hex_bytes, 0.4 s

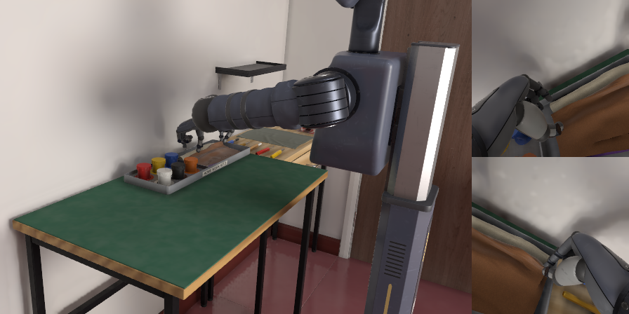R -25 497 1756, -23 97 -10, -86 -15 49, 0, tips 15 41 125, 17 51 126, 7 45 63, -10 43 56, -22 42 51. L -136 475 1561, 1 97 23, 86 10 -49, 28, tips 15 -17 124, 15 -77 126, 6 -44 74, -10 -40 66, -22 -39 59. Base. Camera 541, 2 31 95, 100 -5 0

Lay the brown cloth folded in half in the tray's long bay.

800800800800800800FFF8008008008008008008008008008008008008008008008097FA772800800800B5D800800800800800800800800800800800800800800800800800800
